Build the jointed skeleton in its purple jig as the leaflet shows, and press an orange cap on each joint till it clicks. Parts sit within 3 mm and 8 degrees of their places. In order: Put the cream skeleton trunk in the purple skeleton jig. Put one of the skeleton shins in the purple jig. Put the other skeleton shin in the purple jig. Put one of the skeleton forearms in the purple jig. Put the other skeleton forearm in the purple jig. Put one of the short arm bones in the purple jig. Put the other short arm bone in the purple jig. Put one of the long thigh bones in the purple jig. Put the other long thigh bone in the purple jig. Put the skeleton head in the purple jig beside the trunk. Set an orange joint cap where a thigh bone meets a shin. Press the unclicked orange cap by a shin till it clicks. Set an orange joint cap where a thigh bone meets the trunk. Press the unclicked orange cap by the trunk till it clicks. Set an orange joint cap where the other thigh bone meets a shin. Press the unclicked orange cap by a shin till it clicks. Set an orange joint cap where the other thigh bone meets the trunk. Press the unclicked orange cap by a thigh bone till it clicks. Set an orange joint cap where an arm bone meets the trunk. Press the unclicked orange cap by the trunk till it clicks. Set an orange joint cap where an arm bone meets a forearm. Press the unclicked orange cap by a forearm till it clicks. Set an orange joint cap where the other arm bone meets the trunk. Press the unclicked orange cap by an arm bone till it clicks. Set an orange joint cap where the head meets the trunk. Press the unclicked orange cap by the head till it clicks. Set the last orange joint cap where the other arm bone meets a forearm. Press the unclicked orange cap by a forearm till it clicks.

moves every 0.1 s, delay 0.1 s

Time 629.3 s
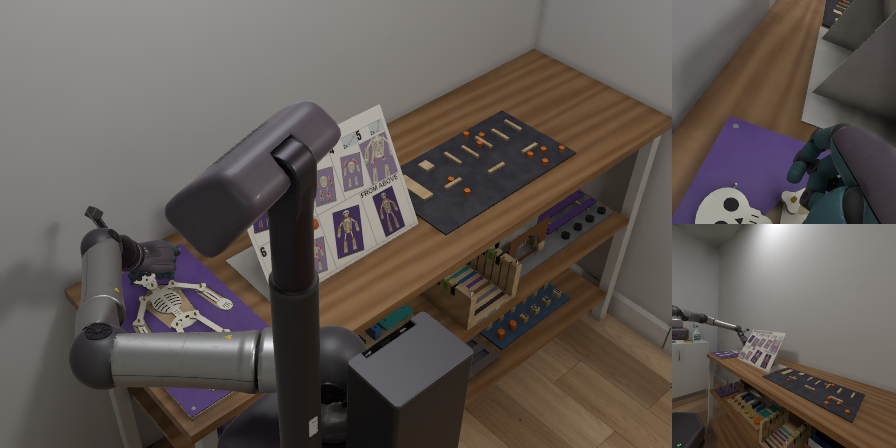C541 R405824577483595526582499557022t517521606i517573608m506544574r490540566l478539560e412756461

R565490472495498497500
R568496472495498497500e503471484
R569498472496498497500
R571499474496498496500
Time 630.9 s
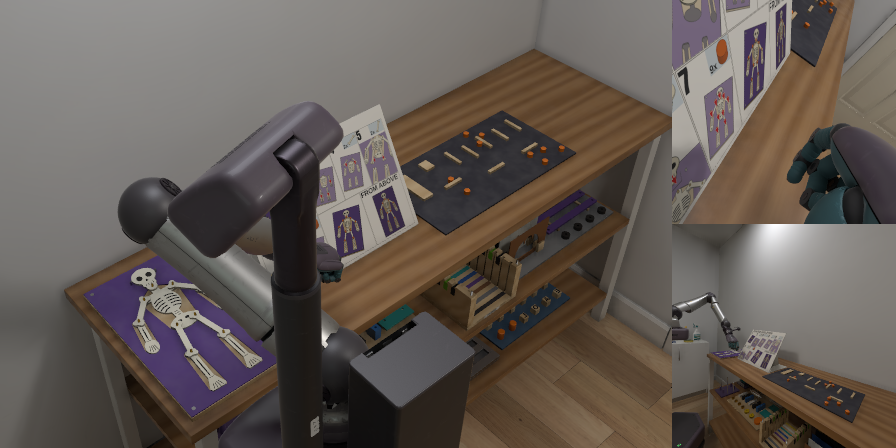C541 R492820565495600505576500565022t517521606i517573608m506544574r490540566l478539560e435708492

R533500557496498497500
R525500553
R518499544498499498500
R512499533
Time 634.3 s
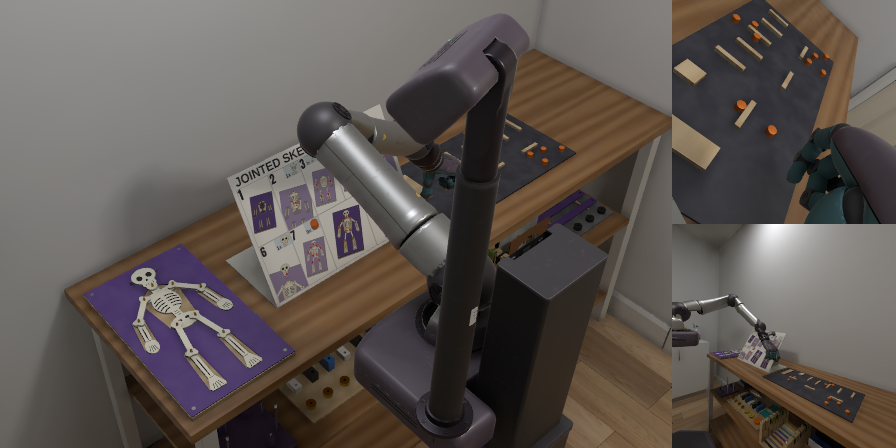C541 R563820639500600499575500567022t517521606i517573608m506544574r490540566l478539560e496720557

B499432500
B500436500
B500440500
B500445500
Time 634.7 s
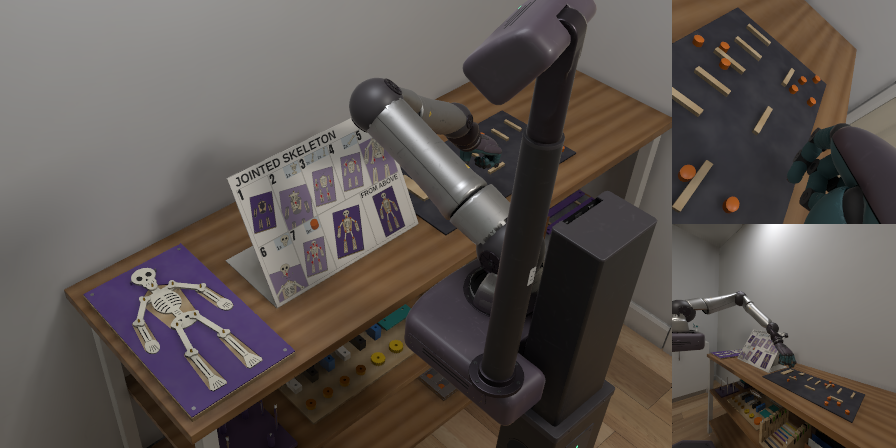C541 R586820658500600499575500567022t517521606i517573608m506544574r490540566l478539560e519720576

B499450500
B499457500
B499464500
B500471500
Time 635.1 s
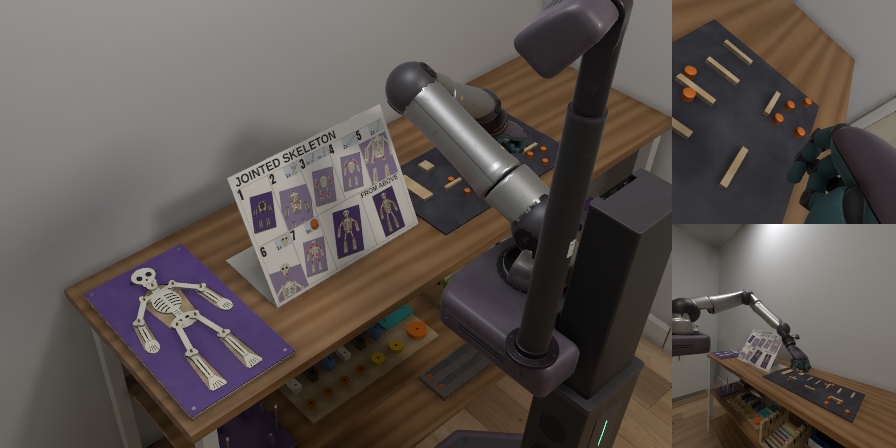C541 R601820671500600499575500567022t517521606i517573608m506544574r490540566l478539560e536720590

B500479500
B500487500
hold
hold
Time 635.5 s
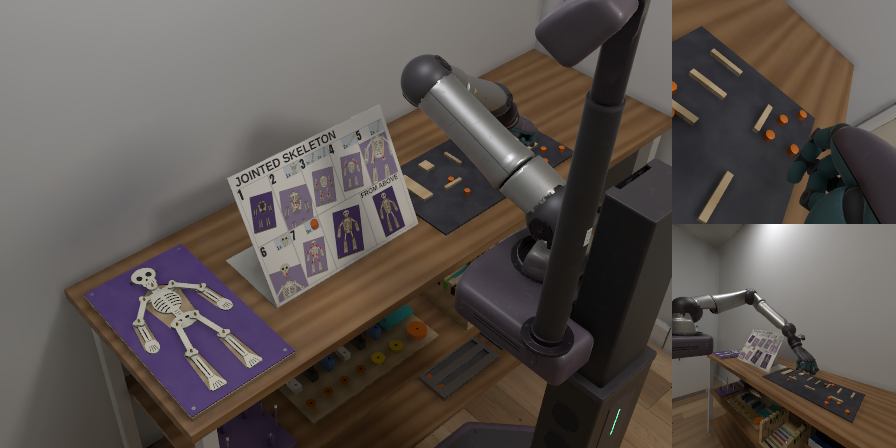C541 R608820676500600499575500567022t517521606i517573608m506544574r490540566l478539560e543720597

R500499499t500501500i500498499 B500500500
R504502503t500505500i500494499
R510505508500499500500i500495500
R518510515500497500500t501504500i501495500
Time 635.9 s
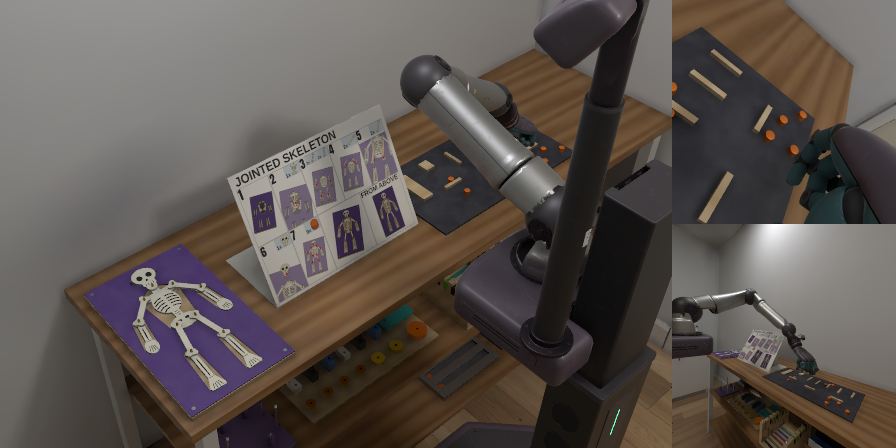C541 R608820677500600500575500567018t517524606i517569607m506544574r490540566l478539560e543720597

R526514522500495500500i500498500
R533517529501493500500
R537519532501492500500t500498500i500499500
R535518531501493501500t500501499i501496499m500500499r500500499l501500499
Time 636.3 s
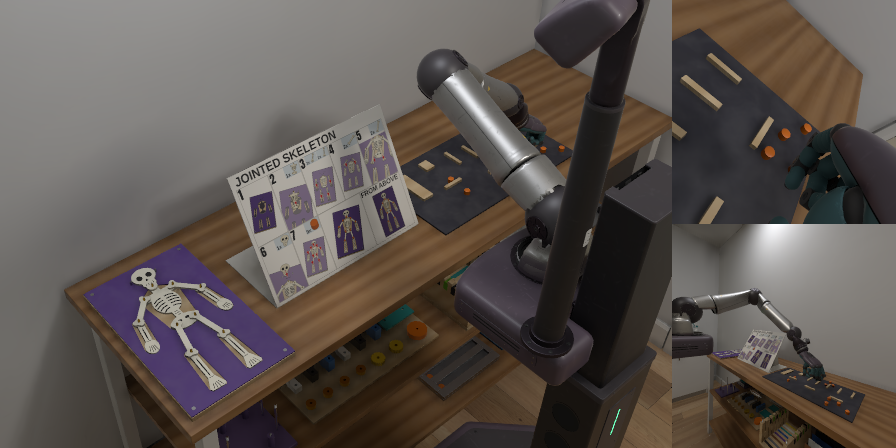C541 R616825684500600499571500571014t518527606i517566608m506544574r490540566l478539560e552722605

R531516526501494501500t499500500i500499500m500500501r500500501l501500500
R523512520t500503499i500497499m500500499r500500499l501500499
R516508513501497500500t500501501i499502501m500500501r500500501l500500501
R509504507
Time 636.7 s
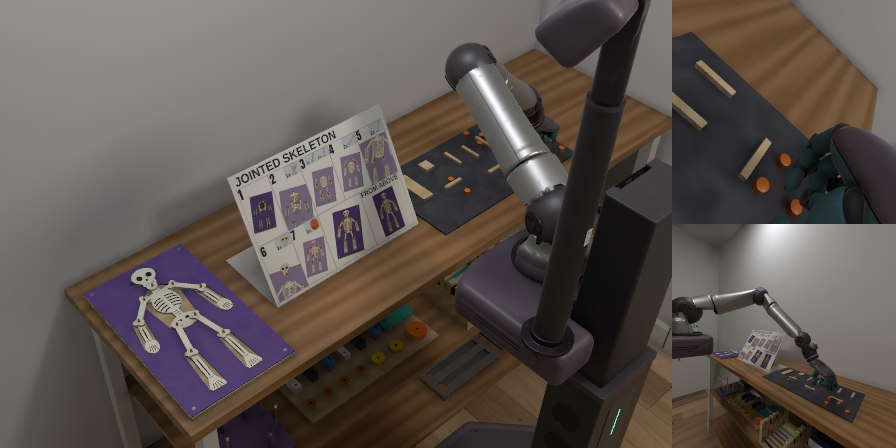C541 R625830693500600500566500575011t517528606i518564607m506543574r490540565l479539559e566724614

hold
R501500500500500500500
hold
R500499499
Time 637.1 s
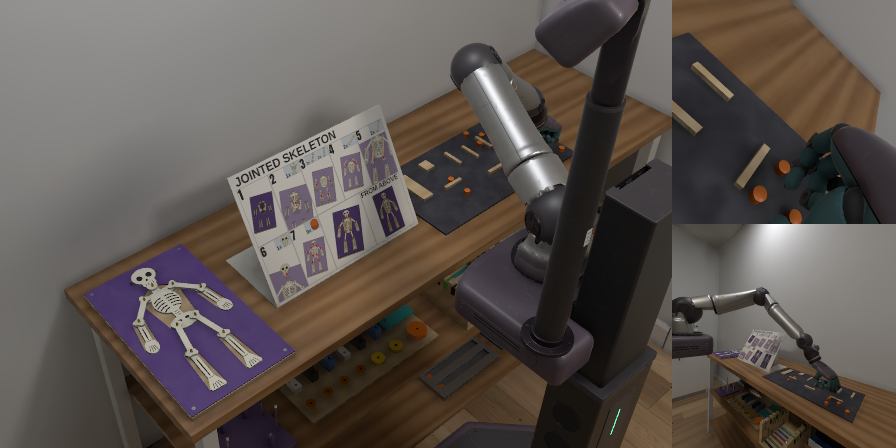C541 R627831694500600500565500576012t517528607i517566608m506543575r490540566l479539560e569725616

hold
R501500501
R501503504
R502508508
R502514510
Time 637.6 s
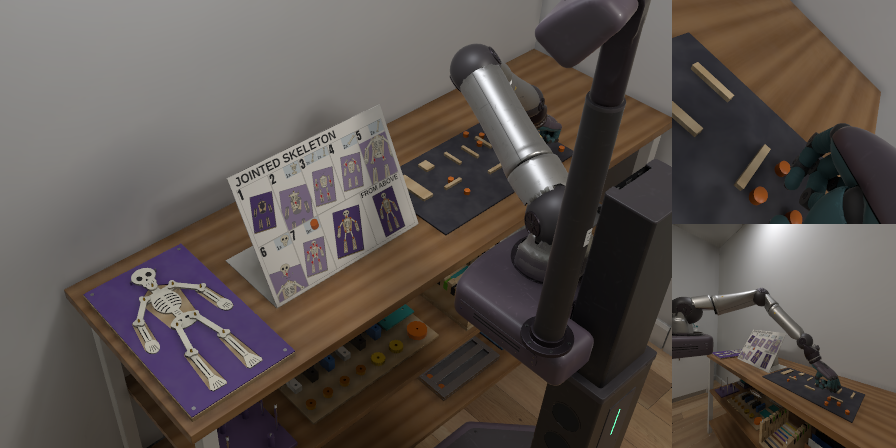C541 R627831695500600500565500576012t517528607i517566608m506543575r490540566l478539560e569726616

R502517510
R502518506
R501516503
R500512500
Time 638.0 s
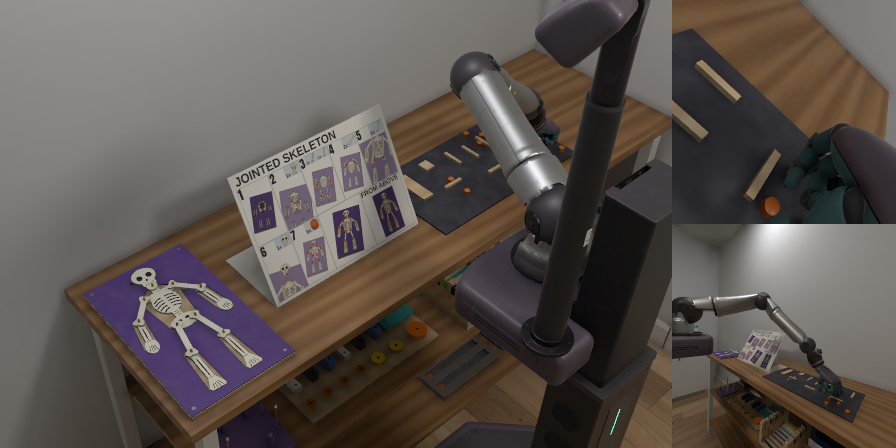C541 R627836698500600500565500576012t517528607i517566608m506543575r490540566l479539560e570731618

R500507500
R500504499
hold
hold
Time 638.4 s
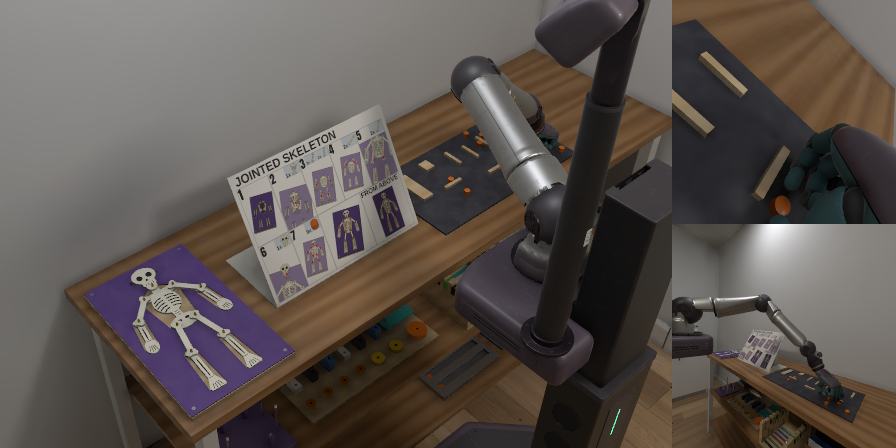C541 R627839698500600500565500576012t517528607i517566608m506543575r490540566l479539560e570734619

hold
Rt500505500i501494500
hold
Ri501494500
Ri500494500
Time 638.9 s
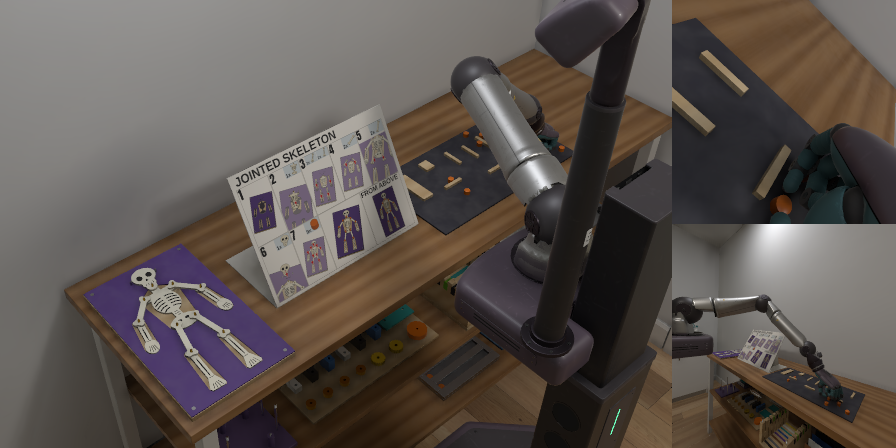C541 R627840698500600500565500576007t517531607i518562608m506543575r490540566l478539560e570734619

Ri500494500
Rt500498499i500499499l500500499
Rt501501498i501498497m500500498r500500498l500500498
Rt501503498i501497497m500500497r500500497l501500497
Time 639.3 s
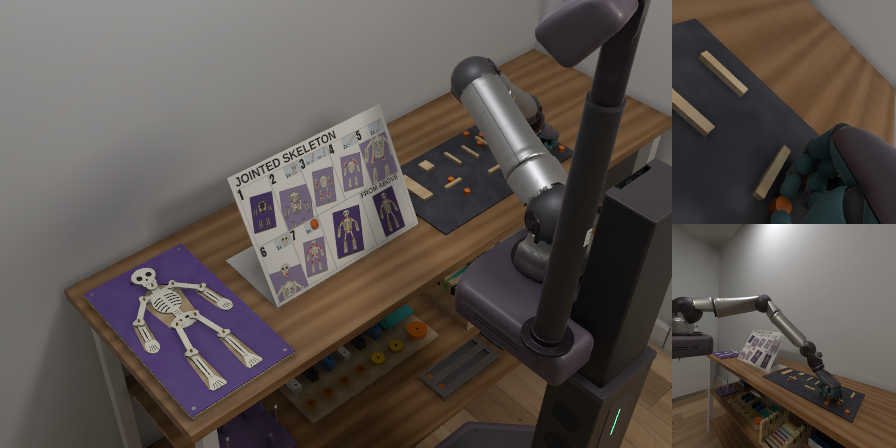C541 R627840698500600500565500576004t517532607i518558609m506543575r490540566l478539560e570734619

R500498499t501504498i501496498m500500497r500500497
R500491499t500503499m500500497r500500497l501501497
R500483498m500500497r500500497
R498471496500499500500m500500497r500500497l501500498
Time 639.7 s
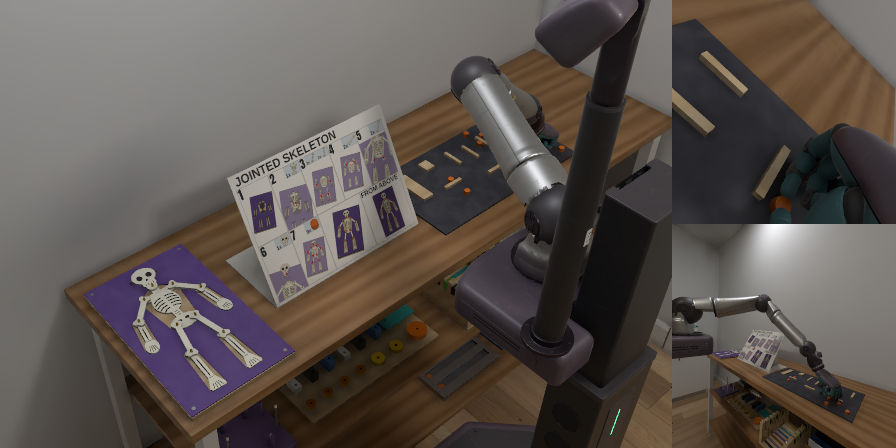C541 R627839698500600500565500576003t518533606i519558608m506544571r490540563l479539557e570734619

R494462492500498500500m500500497r500500497l500500498
R485457481500495500500
R475459469500491500500t499503498m500500497r500501497l500501498
R465470456500486500500
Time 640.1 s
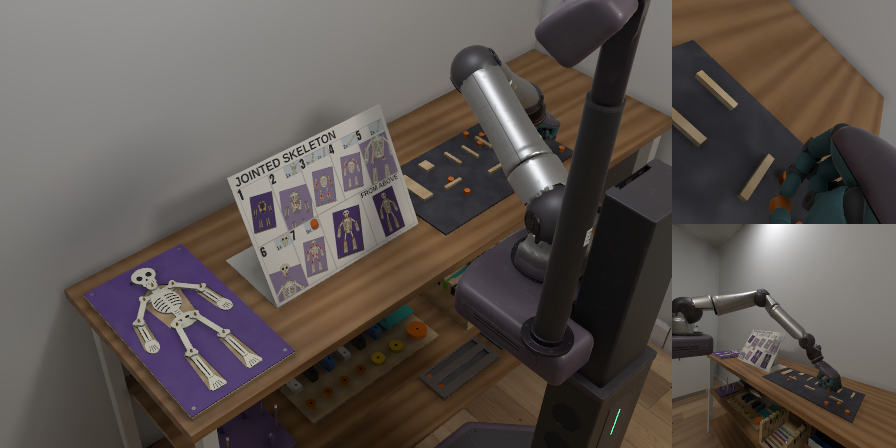C541 R626829696500600500564500577003t518533607i519558608m506544567r490540559l479540554e569724615

R457482448500482500500
R453492442500480500500m500501498r500501499l500501499
R451496441500479500500
R450498441500479500500
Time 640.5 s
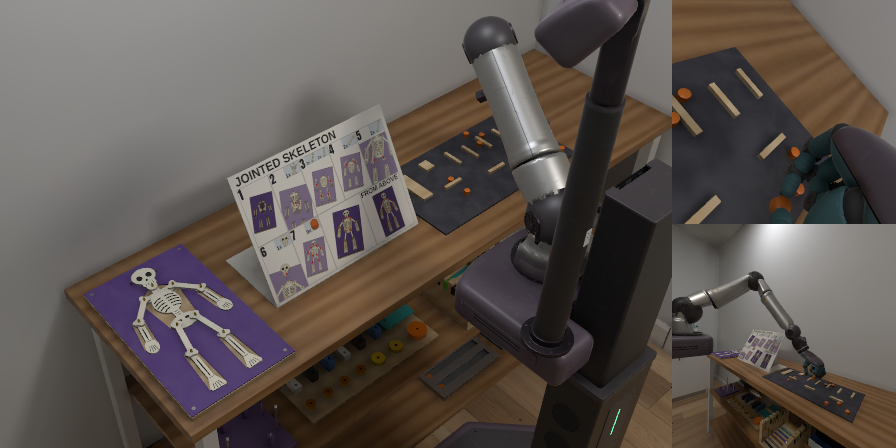C541 R613822681500600500550500587003t518533606i519558608m506544565r490541558l479541552e574703606

R450498442500478500500r499501499
R450498441500478501500e532472479
R451498441500479501500e526477481
R451499441499479501500
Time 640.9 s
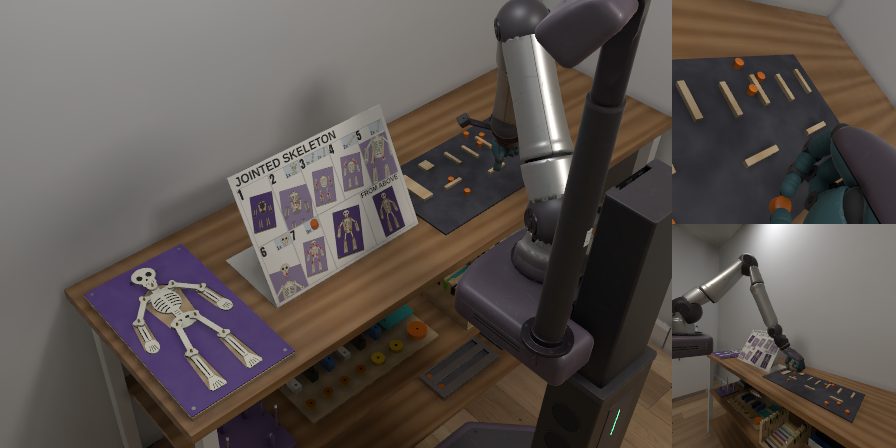C541 R598821662501600501528499596004t518533606i519558608m506545564r490542557l478541552e585690598

R451499441499479500500
R451499441499479500500
R452499441500479501500
R452500441500479501500
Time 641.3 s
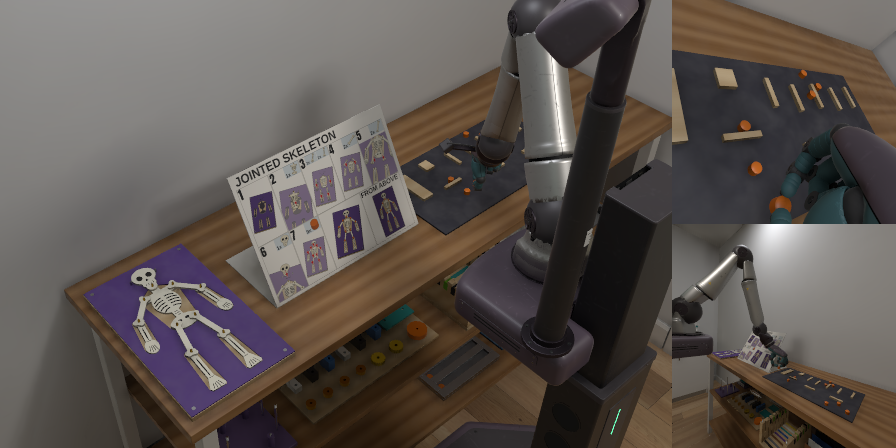C541 R582821644501600500505500600004t518533606i519558608m506545564r489542557l478541552e589685592

R451500442500479501500
R450500443500478500500
R449499444499478500500
R448499445499479500500e478499489
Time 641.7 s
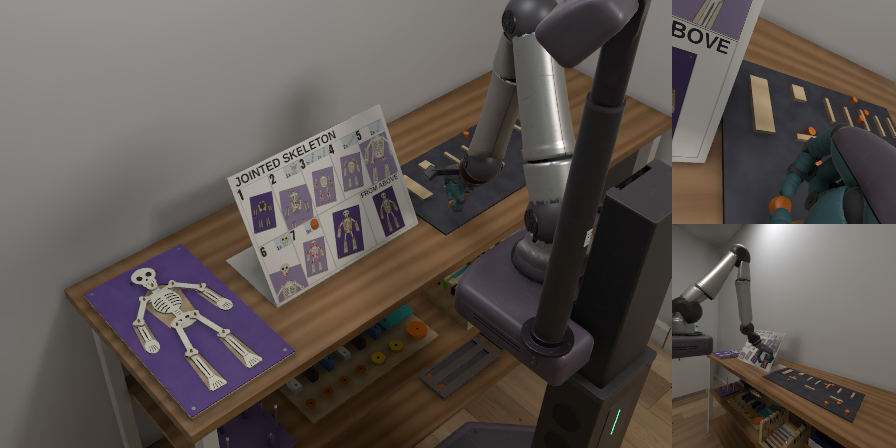C541 R566821625500600501481499598004t518533606i519558608m506545564r489542557l478541552e584683588

R446499446499479501500e475500489
R446500448500479501500e472502488
R445500449500479501500e469502486
R443500450500479500500e469503484
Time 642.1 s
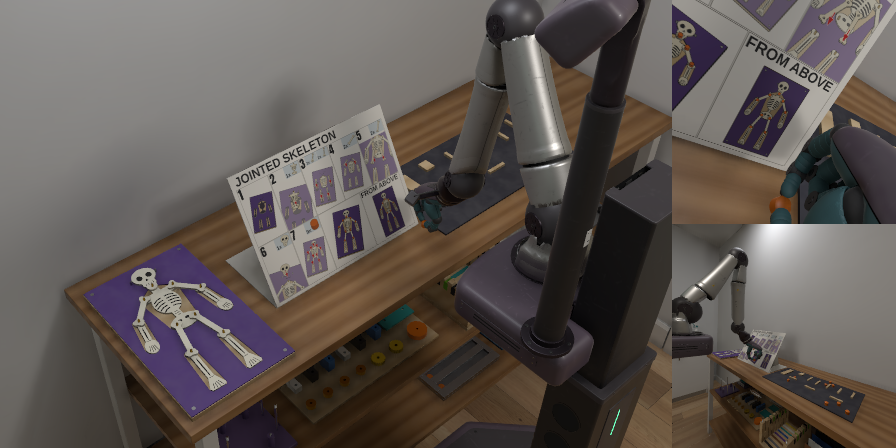C541 R548821608500600500459500591004t518533606i519558608m506545564r489542557l478541552e576683584

R442499451500479500500e469503483
R441499453500479500500e469503482
R440499454499479500500e470504481
R439500455499479500500e471505481
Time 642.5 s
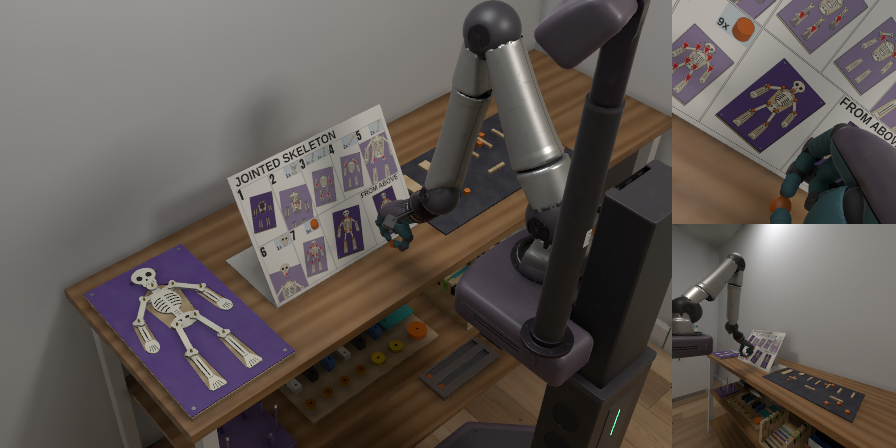C541 R529821592501600501439500579004t518533606i519558608m506545564r489542557l478541552e566684579

R438500457499479501500e472506481
R437499458500478501500e473507481
R437499459500478501500
R436499460500479501500
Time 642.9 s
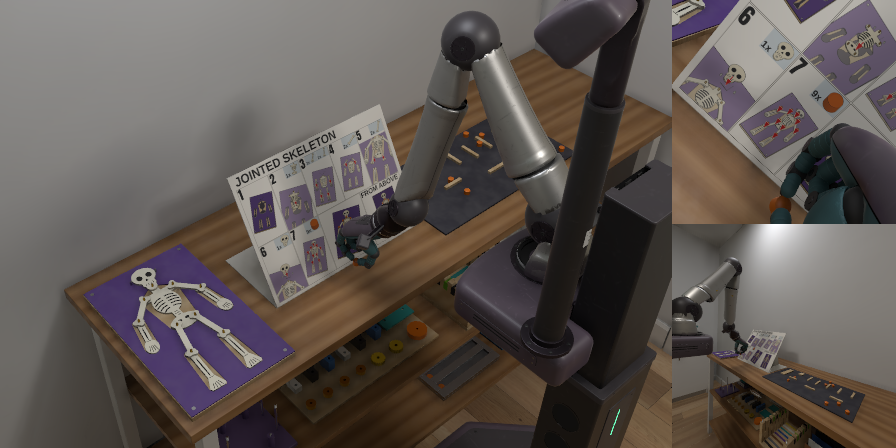C541 R509821578501600500422500562004t518533606i519558608m506545564r489542557l478541552e556686572

R436499462500479500500
R435499462500479500500
R436499462500479500500
R436499462499479501500
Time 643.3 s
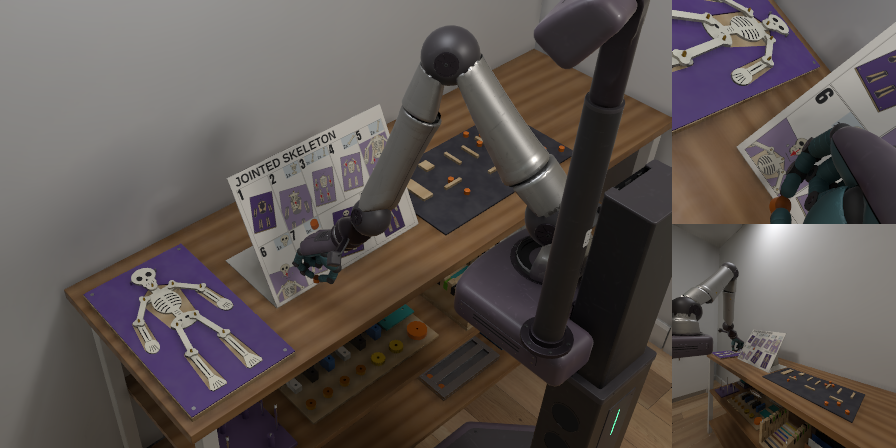C541 R488821566501600501409501542004t518533606i519558608m506545564r489542557l478541552e547689565

R436499462499479501500
R435498462499479501500
R435498462500479501500
R435498462500479501500
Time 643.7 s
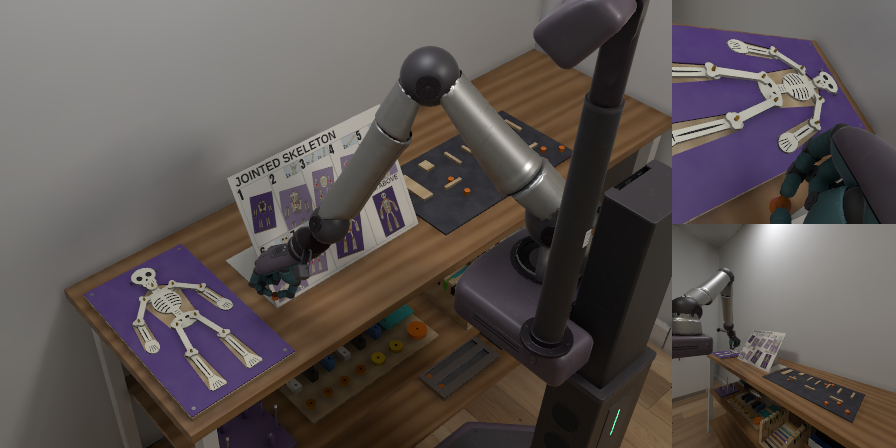C541 R467821554501600500402501520004t518533606i519558608m506545564r489542557l478541552e539694556

R436499462500479501500
R436500463500480501500
R439502464500483501500e472538458
R446508468500487501500e474542462
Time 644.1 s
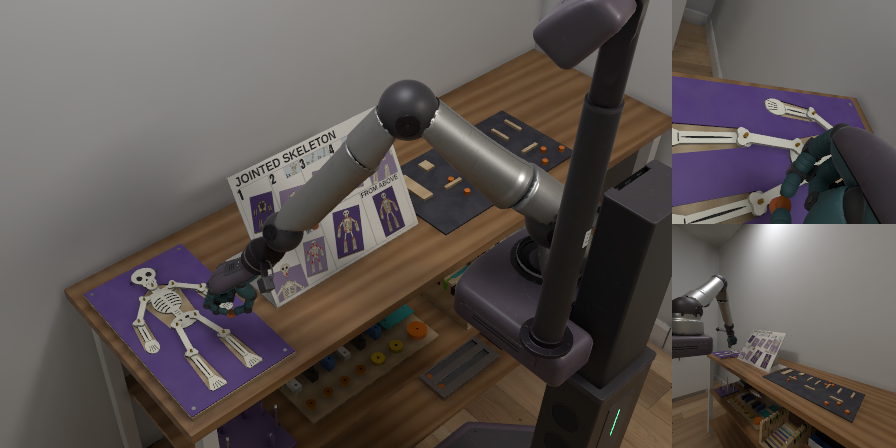C541 R445821542501600500400501497004t518533606i519558608m506545564r489542557l478541552e529702543

R457513473500492501500e477541470
R471518481500495501500e482536482
R484519490e487527493
R494514496e492517499
